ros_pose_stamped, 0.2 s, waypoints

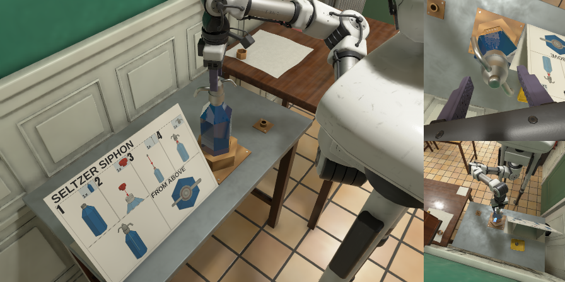R 641 7 1083, 0 -1 -100, -62 78 -1, 63. Base. Camera 72 531 1632, 52 -46 -72, -67 -74 -1
pose: {position: {x: 0.6411, y: 0.0071, z: 1.0828}, orientation: {x: 0.328, y: -0.945, z: 0.004, w: 0.001}}
gripper: {position: 0.0632}
base: {forward: 0.0000, left: 0.0000, turn_left: 0.000}

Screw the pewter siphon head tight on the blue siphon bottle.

pose: {position: {x: 0.6411, y: 0.0071, z: 1.0458}, orientation: {x: 0.354, y: -0.935, z: 0.004, w: 0.000}}
base: {forward: 0.0000, left: -0.0002, turn_left: 0.000}
